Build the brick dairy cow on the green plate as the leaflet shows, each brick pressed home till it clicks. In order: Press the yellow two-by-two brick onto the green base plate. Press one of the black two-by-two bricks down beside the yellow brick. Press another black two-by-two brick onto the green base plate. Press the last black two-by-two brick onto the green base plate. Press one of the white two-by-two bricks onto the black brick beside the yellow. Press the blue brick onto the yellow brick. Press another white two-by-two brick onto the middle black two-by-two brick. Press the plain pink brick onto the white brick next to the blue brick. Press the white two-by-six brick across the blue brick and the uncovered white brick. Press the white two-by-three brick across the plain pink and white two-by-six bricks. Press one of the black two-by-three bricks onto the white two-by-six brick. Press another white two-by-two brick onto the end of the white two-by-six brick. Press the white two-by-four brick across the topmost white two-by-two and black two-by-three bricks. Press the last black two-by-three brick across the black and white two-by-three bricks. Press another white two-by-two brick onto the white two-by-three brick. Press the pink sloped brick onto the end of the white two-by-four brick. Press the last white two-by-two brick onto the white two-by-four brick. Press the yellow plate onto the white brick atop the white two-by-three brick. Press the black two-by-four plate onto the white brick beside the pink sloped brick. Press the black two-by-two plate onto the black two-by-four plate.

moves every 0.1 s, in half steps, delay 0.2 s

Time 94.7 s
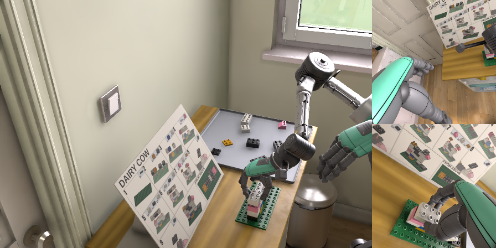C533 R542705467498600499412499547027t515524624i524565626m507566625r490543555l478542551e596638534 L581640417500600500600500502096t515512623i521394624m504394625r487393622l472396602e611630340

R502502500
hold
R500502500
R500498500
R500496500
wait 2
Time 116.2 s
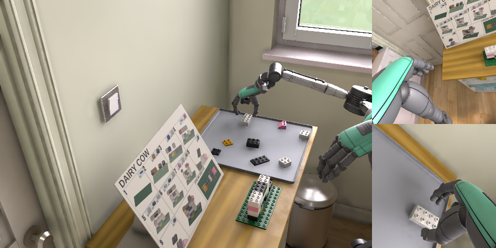C533 R553714599501600500409500541056t515511624i524582625m507582625r490540566l479539559e654686568 L581640417500600500600500502096t515512623i521394624m504394625r487393622l472396602e611630340

R500514498t500503500i500497500m500497500
R500528498500500502500t500505500i500495500m500495500
R500534498t500505500i500495500m500495500
R500528500t500505500i500495500m500495500
R500516498t500504500i500495500m500495500
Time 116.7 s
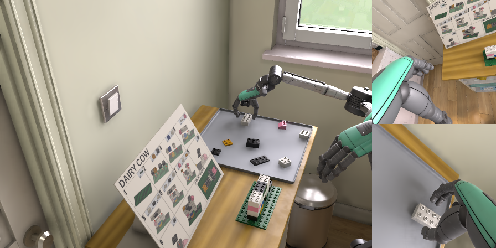C533 R553718599500600500409500541049t515514624i524579625m507579625r490540566l479539559e655687568 L581640417500600500600500502096t515512623i521394624m504394625r487393622l472396602e611630340

Rt500504500i500496500m500495500
Rt500504500i500496500m500495500
Rt500504500i500496500m500495500
R500500500t500504500i500496500m500495500
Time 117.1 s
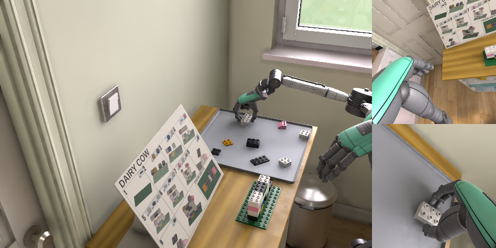C533 R553721599500600500409500541038t515519624i524573625m507572625r490540566l479539559e656688567 L581640417500600500600500502096t515512623i521394624m504394625r487393622l472396602e611630340

R500496500t500504500i500496500m500495500
R500480500t500504500i500496500m500495500
R501462496t500499500i500496500m500500499
R501444471t500502499i500501500m500498499
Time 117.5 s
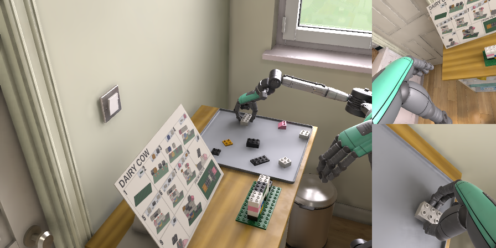C533 R553720599500600500409500541030t515523625i524568625m507567626r490540566l479539559e656688567 L581640417500600500600500502096t515512623i521394624m504394625r487393622l472396602e611630340

R500440440t501507499i500499500m500497499
R498446411t501512498i499497499m499495499r500500497l500500498
R498462395t501513497i499494498m499493498l501500497e500490502
R498474387r500500497
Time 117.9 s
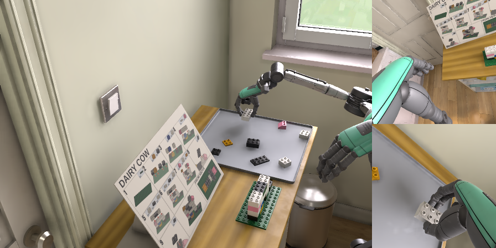C533 R552710591499600500409499541029t515524624i524568625m507567625r490540565l479539559e655688568 L581640417500600500600500502096t515512623i521394624m504394625r487393622l472396602e611630340

R498480385499502498500r500500497l501501498
R498482385i500495499l500500498
R499480383t500512498r499500497l500500498
R499480383
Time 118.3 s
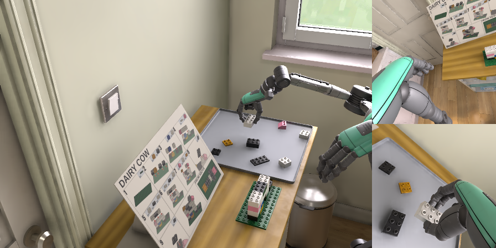C533 R552704568500600500409500542027t515524624i523567625m506566625r491540561l479540556e654686568 L581640417500600500600500502096t515512623i521394624m504394625r487393622l472396602e611630340

R497480382r500501497l500501498
R496482384
R498482385
R499480383r500501498l500501498
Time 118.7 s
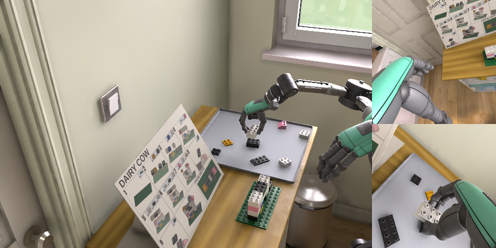C533 R552701544500600501409500542027t515524624i524567625m506566625r490541558l479540553e649680569 L581640417500600500600500502096t515512623i521394624m504394625r487393622l472396602e611630340

R499480383
R497480382e429416479
R497480382r499501499
R499482381
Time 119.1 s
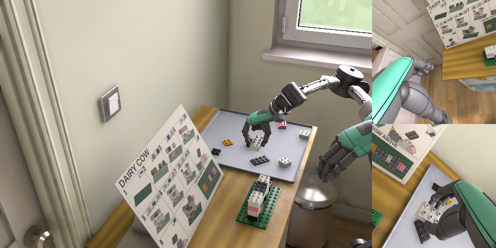C533 R551697521500600501409500542027t515524625i524567625m506566625r490542556l478542551e637666568 L581640417500600500600500502096t515512623i521394624m504394625r487393622l472396602e611630340

R499482383
R499494389e427430442
R500508403e434448441
R500522438e456474461
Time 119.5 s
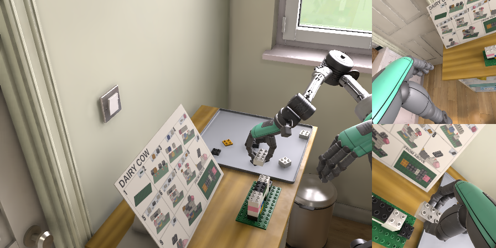C533 R551694497500600501410500543027t515524625i524567625m506566625r490542556l478542551e622648560 L581640417500600500600500502096t515512623i521394624m504394625r487393622l472396602e611630340

R499530471e476494480
R499524494e489506493
hold
hold
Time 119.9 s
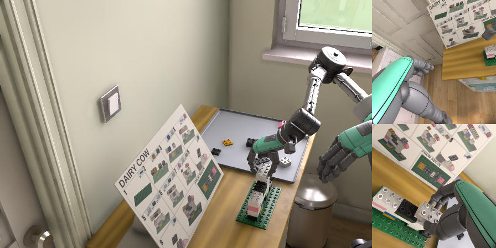C533 R551699486501600501410500543027t515524625i524567625m506566625r490542556l478542551e612641552 L581640417500600500600500502096t515512623i521394624m504394625r487393622l472396602e611630340

hold
R503500497500498500500
R505502497502496500500
R505504497
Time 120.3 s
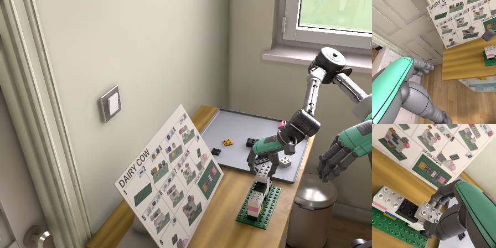C533 R551699486500600500409500543027t515524625i524567625m506566625r490542556l478542551e611641552 L581640417500600500600500502096t515512623i521394624m504394625r487393622l472396602e611630340

R502504499
R500506498
R500506500
hold
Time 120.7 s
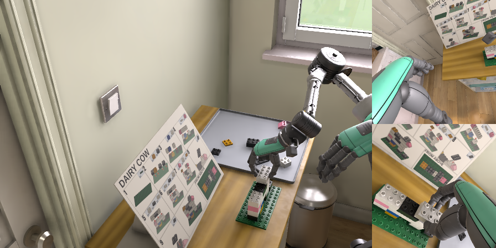C533 R551700485500600501409500541027t515524625i524567625m506566625r490542556l478542551e611641552 L581640417500600500600500502096t515512623i521394624m504394625r487393622l472396602e611630340

R502502500
hold
hold
R500512500t500515496i499493498m500492497r500501500
R500522500t501523493i498489497m500488496r500500501
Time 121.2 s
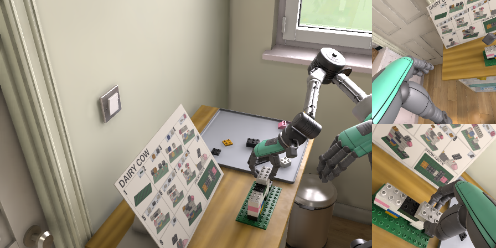C533 R551701485500600501409500541027t515524624i524567625m506566625r490542556l478542551e611641552 L581640417500600500600500502096t515512623i521394624m504394625r487393622l472396602e611630340

R500528500t501526492i498488497m500487495
R500530502
R500528502t503526492i499489497r500501500
Rr500501499
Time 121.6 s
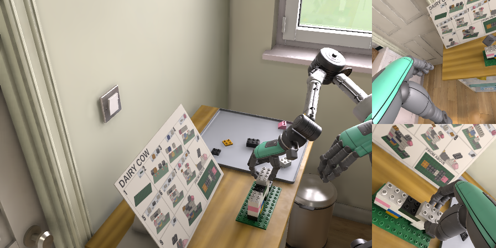C533 R551702485499600501409499541026t514525624i523566625m507565625r490542556l478542551e611642551 L582640417500600500600500502096t515512623i521394624m504394625r487393622l472396602e611630340

hold
hold
R500514502t502520495i499492498m499491497
R500504502t501507499i500497500m500497500
R500502502t500499500i500501500m501500500
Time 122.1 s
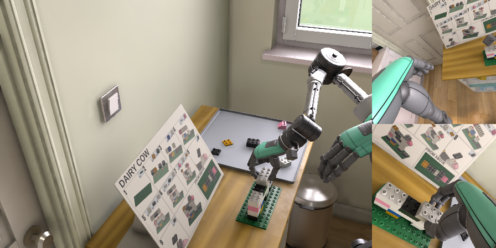C533 R551702485499600501409499541026t514525624i523566625m507565624r490543556l478542551e611642552 L582640417500600500600500502096t515512623i521394624m504394625r487393622l472396602e611630340

R500500500t500499500i500501500m500501500
R502486500t500499500i500502500m500502500
R501466504t500499500i500502500m500502500
R503450523500508500500t500495500i500506500m500507500r500499502l500499501
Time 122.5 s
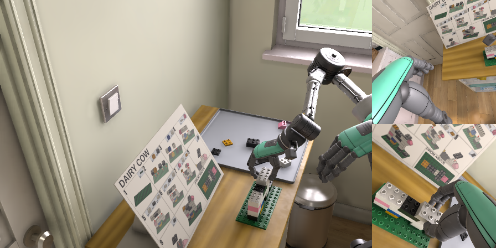C533 R551702485501600501409500541030t515522624i524567625m507567625r490543556l478542551e611642551 L581640417500600500600500502096t515512623i521394624m504394625r487393622l472396602e611630340

R504448546500516500500t500490500i500512500m500513500
R504468563500528500500t500490500i500512500m500513500r500498506l501498505e527514525
R504492571500534500500r500499504l501499504
R503510568500540500500r500497504
